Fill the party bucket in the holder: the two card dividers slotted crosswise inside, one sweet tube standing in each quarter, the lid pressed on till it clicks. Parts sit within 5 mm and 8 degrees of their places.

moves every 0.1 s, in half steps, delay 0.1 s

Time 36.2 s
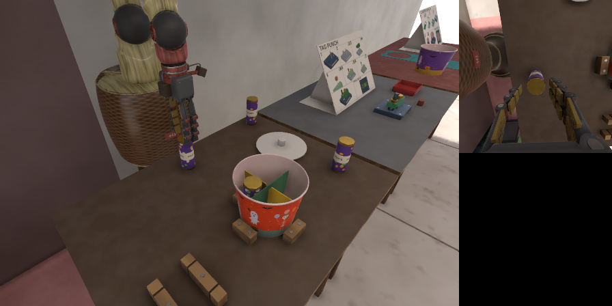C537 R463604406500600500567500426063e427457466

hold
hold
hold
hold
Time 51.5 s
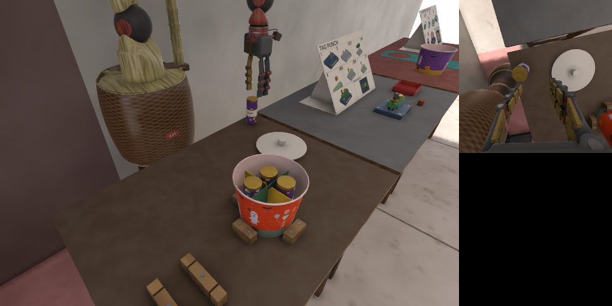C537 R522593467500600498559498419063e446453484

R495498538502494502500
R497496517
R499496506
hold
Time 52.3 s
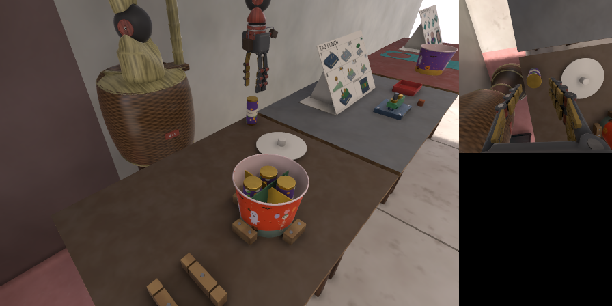C537 R521593476500600499562500422063e445452487

R493546505
R494550503500500498471
R494542501
R494528501
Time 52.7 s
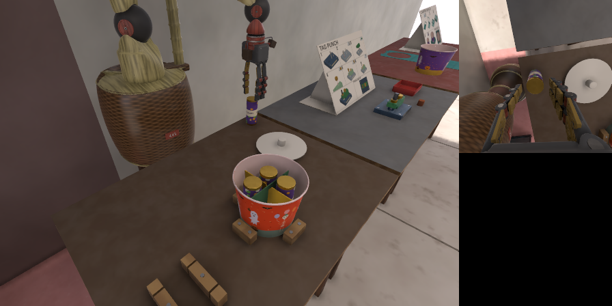C537 R521603477500600499562499422063e450455486

R496512501
hold
hold
hold
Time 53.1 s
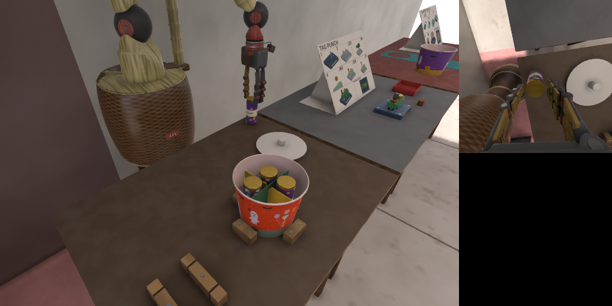C537 R520605477500600499562499422051e452457486

hold
hold
hold
R498478500
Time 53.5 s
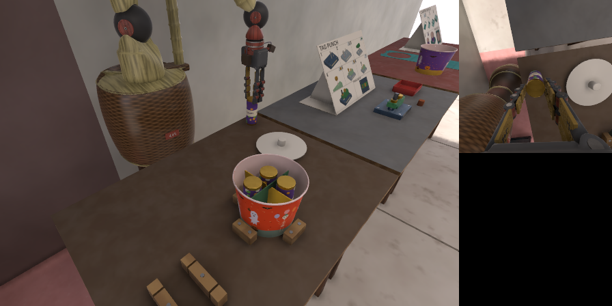C537 R521605477500600499562499422042e452457486

R497458494500498500490
R498438470500492500500
R495434442500488500500
R500440414500486500500
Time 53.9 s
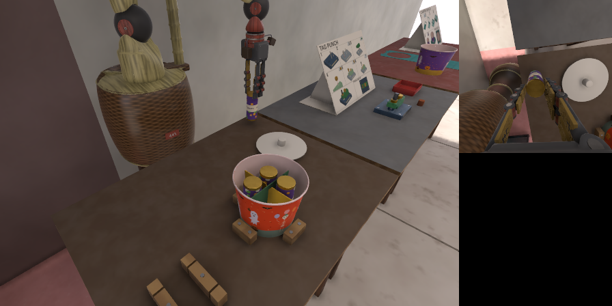C537 R520597473501600499565499424041e448454486

R499454396500486502500
R502460390500484502500
R499460388498484500500
R499458388498484498500
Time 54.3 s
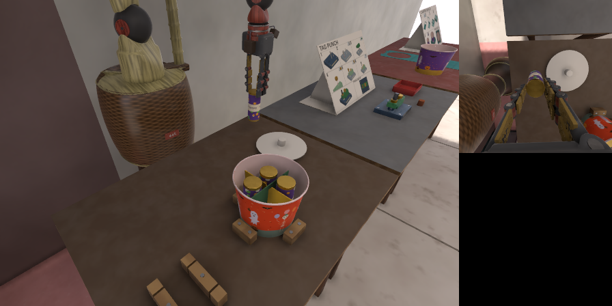C537 R521588453500600501573500431041e445452480

R497460389498484500500
R499460388498484500500
R499460388498484500500
R499460388498484500500
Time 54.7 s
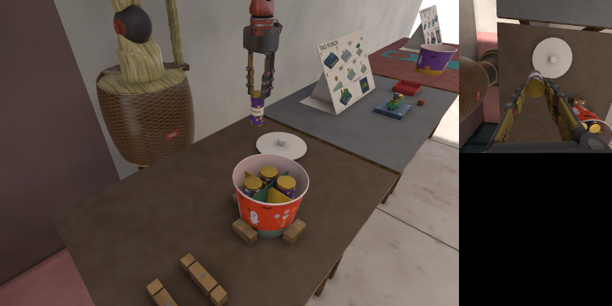C537 R521580430500600500580500440041e445451473

R497460387498484500500
R497460387498484500500
R499460388498484500500
R499462388498484500500
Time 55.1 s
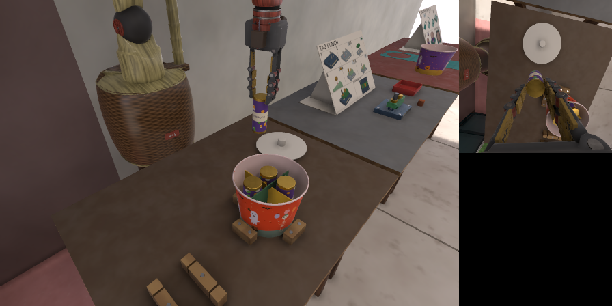C537 R521573407500600501586500449041e448452464

R499466386498484498500
R499474384498484498500
R499482384498484500500
R499492384498484500500
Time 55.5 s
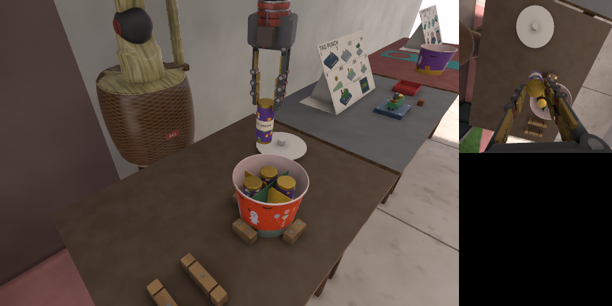C537 R521567384500600500591500459041e451456453

R499496384498484498500
R497498385498484498500
R498498391498486498500
R498498403498488498500
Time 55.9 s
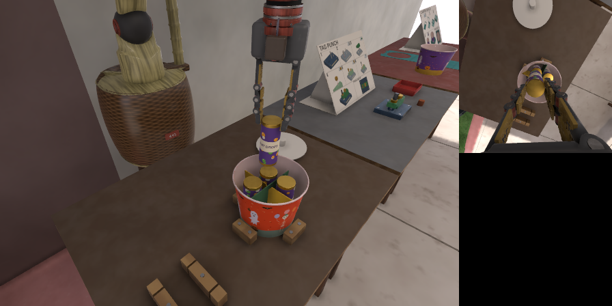C537 R521567360500600500595500469041e456463439

R497498421498490500500
R498498445498492500500
R498498466498494498500
R497496486
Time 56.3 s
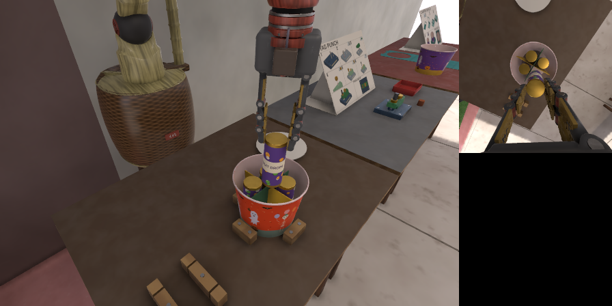C537 R521567345500600500597500476041e459471428

hold
hold
Re508530490
hold
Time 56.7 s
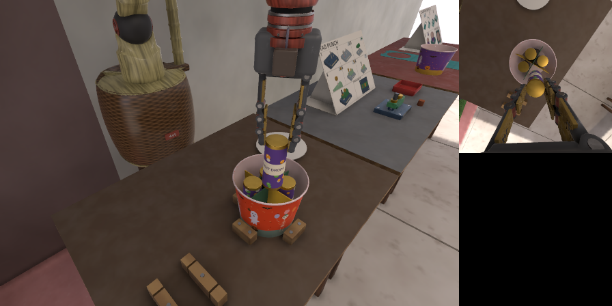C537 R521567344501600499597499477041e459472427

R498496500
hold
hold
hold
R498494502
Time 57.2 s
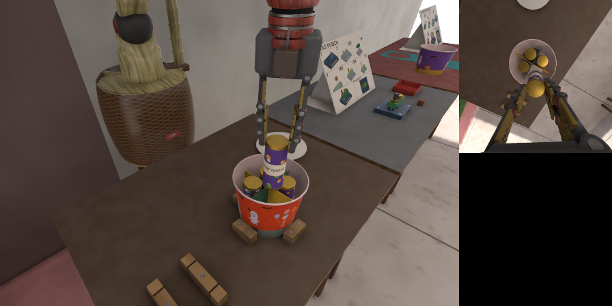C537 R521567344501600499597499477041e459473427

hold
hold
hold
R496512501
R496530503
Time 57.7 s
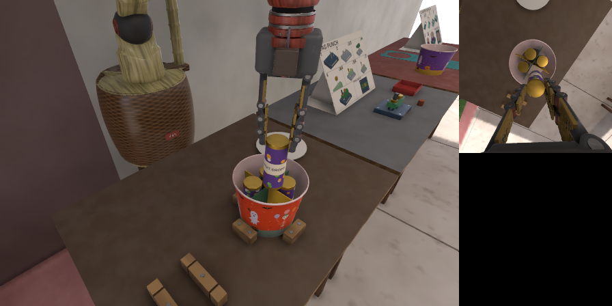C537 R521567344501600499597499477041e459473427

R496556503
R498570502
R496582503
R496582501
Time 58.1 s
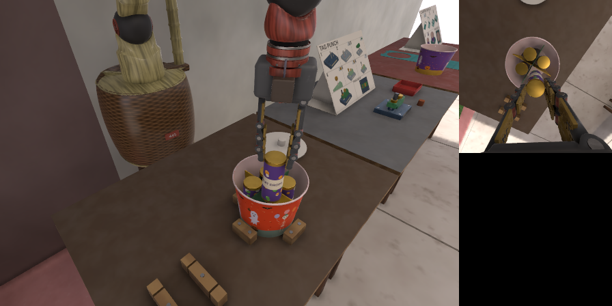C537 R521579344500600500597500477041e461477425

R496576501
R496570503
R498560502
R496550503
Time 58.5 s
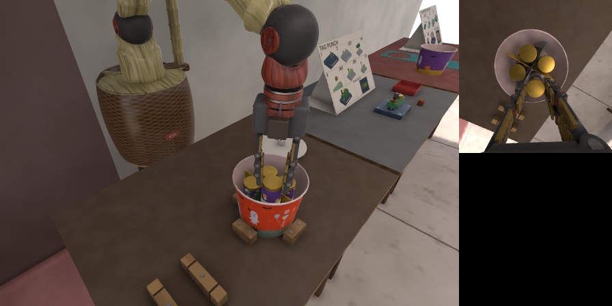C537 R521595344500600500597500477041e463483423

R498536500
R496524503500500500510
R498510500500500500509
Re506522497
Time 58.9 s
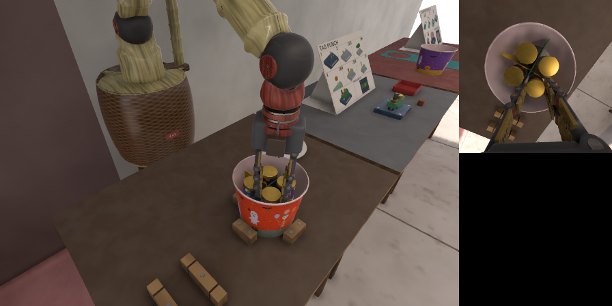C537 R521603344500600500597500477041e464487421

hold
hold
hold
hold
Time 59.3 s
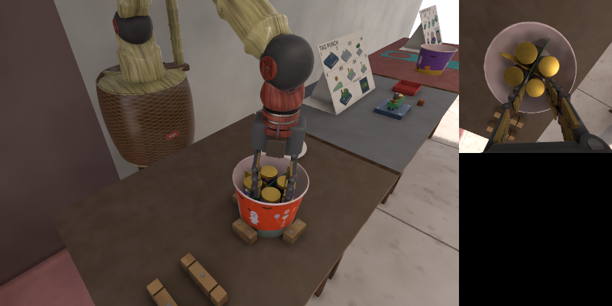C537 R521603344500600500597500477050e464488421

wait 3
R498480502
R498458502
R498430500500502498500
R497420507503506495500
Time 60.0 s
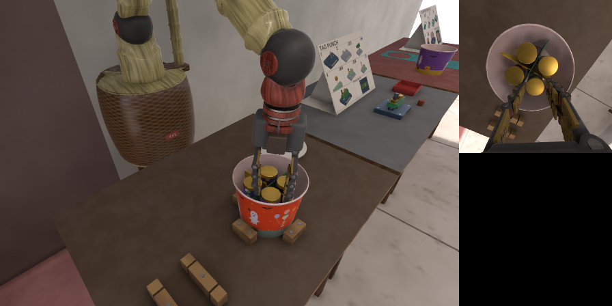C537 R521600344500600500597500477050e464486422

R503428526508516490500
R508448551514524485500
R511474571517530481500
R513490581517532481500
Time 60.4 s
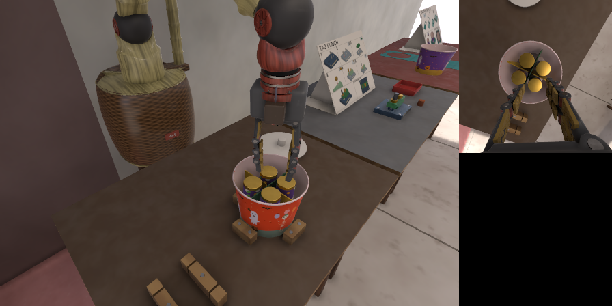C537 R522587349507600504594495467050e460478426

R514502587517532481500
R516504586517530481500
R514504587518530478500
R514504587518530478500
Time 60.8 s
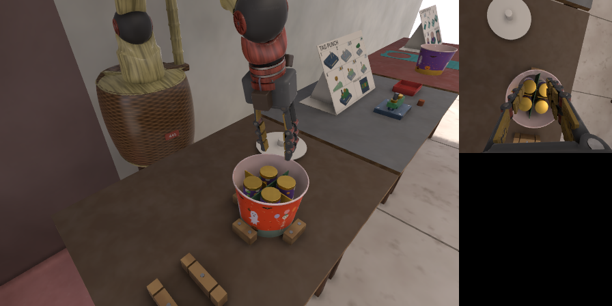C537 R526586366522597511584487447050e455471433

R514504587519532480500
R514504587517530481500
R516510585517530481500
R516516585516530479500
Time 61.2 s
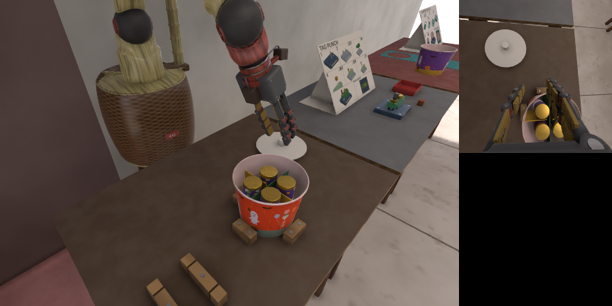C537 R529588383538591516568484429050e450466442

R513522581518530478500
R513528579518530478500
R512536575518532478500
R512542575517532481500
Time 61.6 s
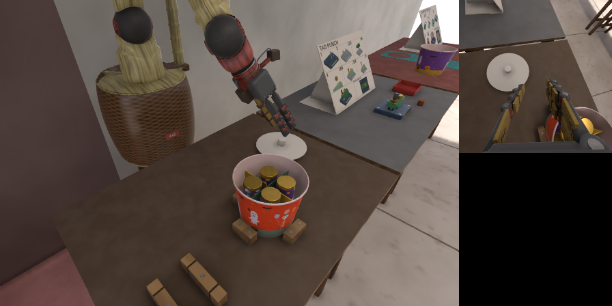C537 R533592399554583516549484414050e446465449

R509544572517530481500
R509544572516530479500
R509546570516532479500
R509546570515532481500
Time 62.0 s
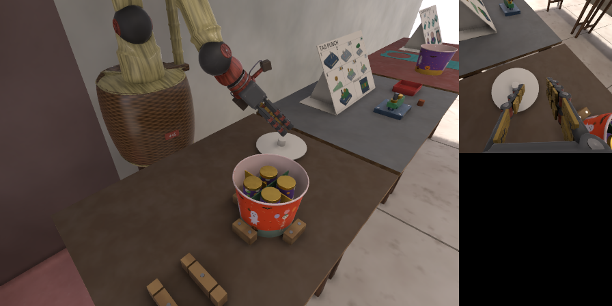C537 R536601414568572512528489405050e444470455

R511542567515528481500
R509536559513526481500
R504528544510520486500
R501518528506512491500e504524509
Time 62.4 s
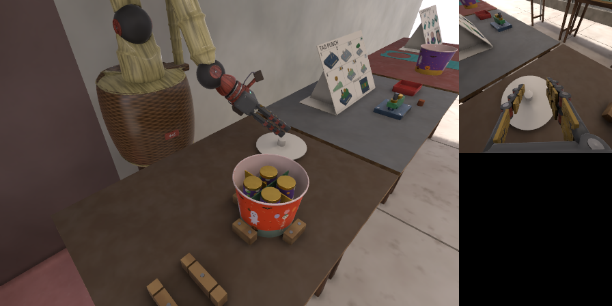C537 R539610427578562504507497400050e443479462

R499508514503506495500e508512499
hold
hold
hold
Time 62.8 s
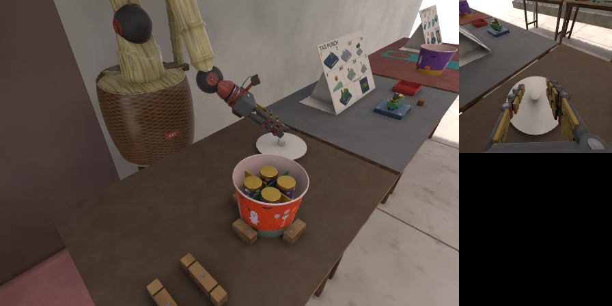C537 R539612431581559501501500400050e443481464

hold
R501512504e518510486
R503530506
R507548505
R509552502500500500460
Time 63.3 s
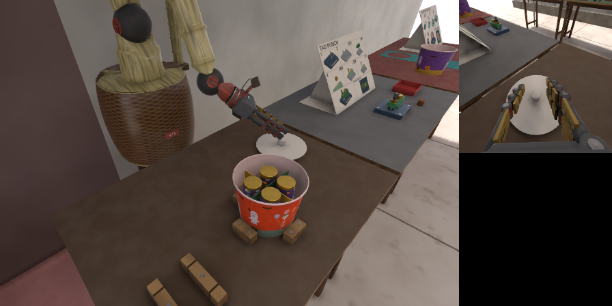C537 R540615431581559501501500400050e446483463

R505542503500500500460
R502526502500500500460
hold
R498500500500500500460
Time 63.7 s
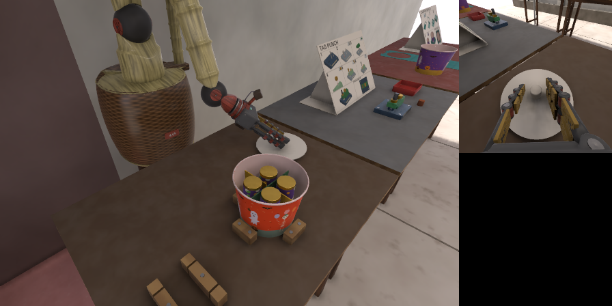C537 R542625432581559501502500400045e450490460

R496496501500502500462
Re530490476
R498498500
hold
